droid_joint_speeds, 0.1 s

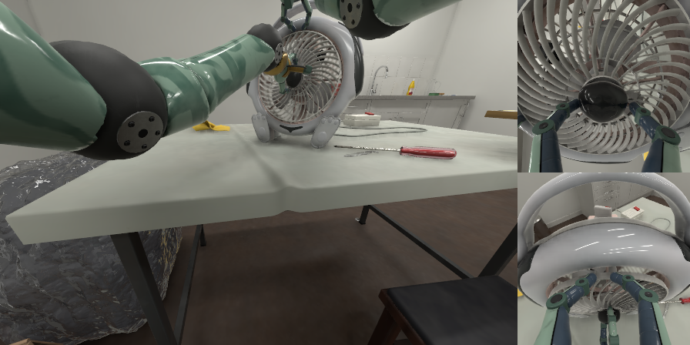R joints 97 7 -27 55 -7 -98 129, 634 -208 1039, 64 -50 -58, -60 -80 2, 13, tips 0 -12 97, 0 11 97. L joints 71 -16 -40 60 13 -35 4, 609 -189 928, 79 -60 -15, 1 26 -97, 49, tips 0 32 97, 0 -28 97. Torso joints 214. Head -10 23. Camera 131 -17 878, 90 -17 -39, -18 -98 0

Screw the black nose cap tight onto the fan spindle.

[0.00, 0.00, 0.00, 0.00, 0.00, 0.00, 0.00, 0.83, 0.000, 0.000, 0.000, 0.000, 0.000, 0.000, 0.00, 0.00, 0.00, 0.00, 0.00, 0.00, 0.00, 0.68, 0.000, -0.048, -0.010, 0.000, 0.063, -0.025, 0.000, 0.00, 0.00]
